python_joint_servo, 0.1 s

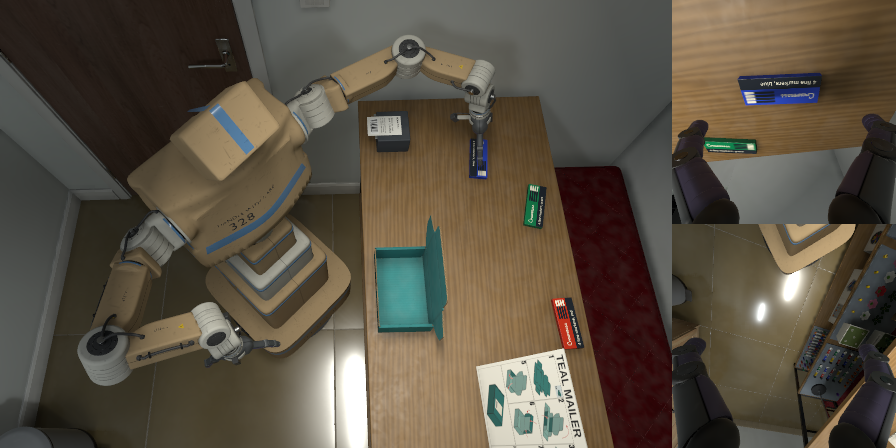R joints 126 45 -119 126 -72 17 108, 325 -293 161, 0 1 -100, 50 87 1, 126, tips 0 -94 133, 0 92 134. L joints 120 77 -126 62 -72 4 23, 355 694 113, 19 15 -97, -61 79 0, 126, tips 0 94 133, 0 -93 134. Torso joints 463. Base. Camera 664 -241 1501, -29 26 -92, 71 70 -3
right.servo_j([2.207, 0.784, -2.085, 2.207, -1.259, 0.296, 1.880])
right.gripper.move(0.126)
right.move_thumb(0.000, -0.094, 0.133)
right.move_index(0.000, 0.092, 0.134)
left.servo_j([2.093, 1.339, -2.206, 1.085, -1.252, 0.077, 0.399])
left.gripper.move(0.126)
left.move_thumb(0.000, 0.094, 0.133)
left.move_index(0.000, -0.093, 0.134)
torso.move(0.463)
base.move(0.000, 0.000, 0.000)

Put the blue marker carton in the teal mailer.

right.servo_j([2.206, 0.783, -2.085, 2.206, -1.259, 0.296, 1.880])
right.move_index(0.000, 0.093, 0.134)
left.servo_j([2.015, 1.318, -2.212, 1.056, -1.178, 0.112, 0.413])
left.move_thumb(0.000, 0.093, 0.133)
